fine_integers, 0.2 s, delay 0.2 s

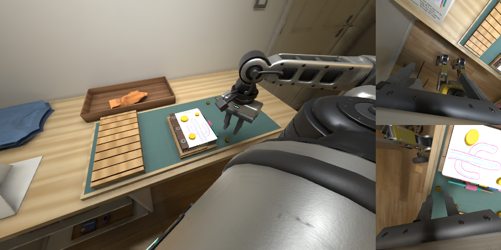R 217 -361 93, -4 4 -100, 99 11 -3, 28. L 298 248 363, 0 0 -100, 0 -100 0, 110. Base. Head -41 48. Camera 99 -52 428, 51 -45 -74, -66 -75 0
21691,-36056,9279,-20597,-22961,-111,2829,29823,24808,36343,31398,-14,-4,11000,0,0,0,-7225,8296

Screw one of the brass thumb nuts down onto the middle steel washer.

21436,-36078,5791,-20076,-23341,-27,2829,29833,24817,36356,31401,-16,-4,11000,1,0,3,-7221,8294
